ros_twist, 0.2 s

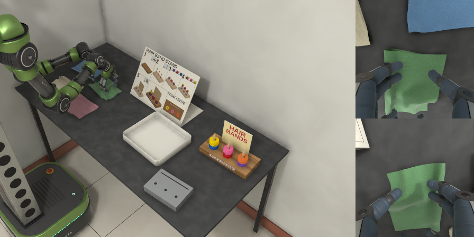R 593 -73 827, -2 0 -100, -100 4 2, 45, tips 0 -32 145, 12 30 146, -12 31 146. L 605 50 827, -2 0 -100, 100 -4 -2, 46, tips 0 33 145, 12 -29 146, -12 -30 146. Base. Camera -388 -1565 2214, 52 50 -69, 69 -73 0

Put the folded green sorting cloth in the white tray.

right_twist: {linear: {x: -0.082, y: -0.001, z: 0.012}, angular: {x: 0.01, y: -0.02, z: 0.05}}
right_gripper: {position: 0.039}
right_thumb: {thumb_x: 0.000, thumb_y: 0.019, thumb_z: -0.004}
right_index: {index_x: 0.000, index_y: -0.013, index_z: -0.001}
right_middle: {middle_x: 0.000, middle_y: -0.013, middle_z: -0.002}
left_twist: {linear: {x: -0.083, y: 0.000, z: 0.011}, angular: {x: 0.02, y: 0.01, z: 0.05}}
left_gripper: {position: 0.038}
left_thumb: {thumb_x: 0.000, thumb_y: -0.006, thumb_z: 0.000}
left_index: {index_x: 0.000, index_y: 0.000, index_z: 0.000}
left_middle: {middle_x: 0.000, middle_y: 0.005, middle_z: 0.000}
cmd_vel: {linear: {x: 0.000, y: 0.000}, angular: {z: 0.00}}
